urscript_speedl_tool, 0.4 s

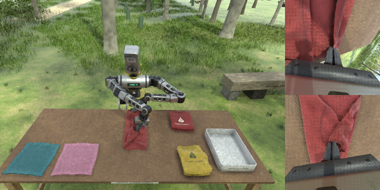R -17 1003 1036, -32 95 0, -91 -30 -29, 2. L -68 1027 1301, -64 77 -1, -77 -64 -1, 3. Base. Camera 1803, 1 54 84, 100 -2 0

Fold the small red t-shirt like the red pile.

speedl(in_tool([0.010, -0.034, 0.045, -0.06, -0.02, -0.20]), a=5) # right
rq_move(243) # right
speedl(in_tool([0.001, -0.025, 0.015, -0.16, -0.01, 0.00]), a=5) # left
rq_move(255) # left
set_base([0.000, 0.000, 0.000])
